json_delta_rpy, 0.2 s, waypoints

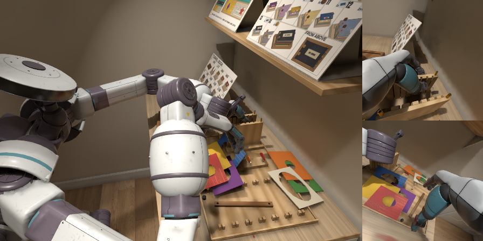R 680 -135 241, 0 0 -100, 100 0 0, 119, tips 21 -13 152, 30 130 154, 6 130 155. L 926 186 124, 70 0 -71, -1 -100 0, 12, tips 22 -41 153, 30 -74 155, 6 -73 155. Base. Camera 501 -715 746, 11 83 -54, 99 -16 -5

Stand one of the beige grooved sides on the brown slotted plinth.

{"left": {"position": {"x": 0.0, "y": -0.1, "z": -0.1}, "grip": 0.00, "thumb": {"thumb_x": -1.0, "thumb_y": 0.0, "thumb_z": 0.0}, "index": {"index_x": 0.0, "index_y": 6.0, "index_z": 0.0}, "middle": {"middle_x": 0.0, "middle_y": 1.0, "middle_z": -1.0}}}
